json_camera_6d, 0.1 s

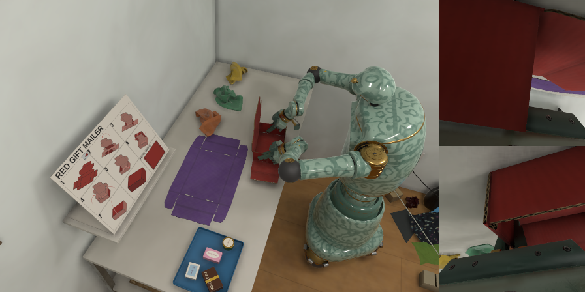R 274 -93 1781, -52 45 72, -24 73 -63, 10. L 209 55 1645, -76 26 59, -25 72 -64, 2. Base. Camera 1296, 0 -67 -74
{"right": {"position": [0.274, -0.093, 1.781], "rotation": [0.817, 0.505, 0.278, -0.238, 0.735, -0.635], "gripper": 0.010}, "left": {"position": [0.209, 0.055, 1.645], "rotation": [0.594, 0.641, 0.486, -0.252, 0.722, -0.644], "gripper": 0.002}, "base": [0.000, 0.000, 0.000]}

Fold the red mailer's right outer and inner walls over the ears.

{"right": {"position": [0.273, -0.087, 1.787], "rotation": [0.821, 0.495, 0.284, -0.245, 0.755, -0.608], "gripper": 0.008}, "left": {"position": [0.209, 0.056, 1.647], "rotation": [0.572, 0.651, 0.499, -0.259, 0.720, -0.643], "gripper": 0.000}, "base": [0.000, 0.000, 0.000]}
